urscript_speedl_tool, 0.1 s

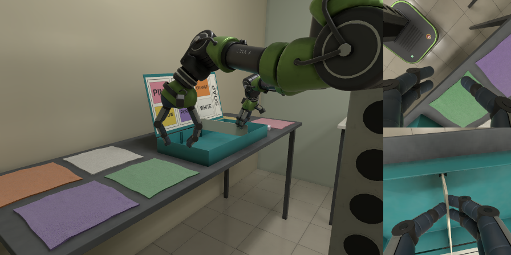R 247 293 1268, -34 94 11, -60 -12 -79, 0, tips 0 -7 144, 12 6 146, -12 7 146. L -34 188 647, -2 100 1, -100 -2 1, 40, tips 0 29 146, 12 -28 146, -12 -28 146. Base. Camera 399, 0 23 97, 100 0 0

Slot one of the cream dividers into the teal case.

speedl(in_tool([0.021, -0.005, 0.055, 0.00, 0.00, 0.00]), a=5) # right
rq_move(255) # right
set_thumb([0.000, 0.000, 0.000]) # right
set_index([0.000, 0.000, 0.000]) # right
set_middle([0.000, 0.000, 0.000]) # right
speedl(in_tool([0.000, 0.000, 0.000, 0.00, 0.00, 0.00]), a=5) # left
rq_move(174) # left
set_thumb([0.000, 0.000, 0.000]) # left
set_index([0.000, 0.000, 0.000]) # left
set_middle([0.000, 0.000, 0.000]) # left
set_base([0.000, 0.000, 0.00])
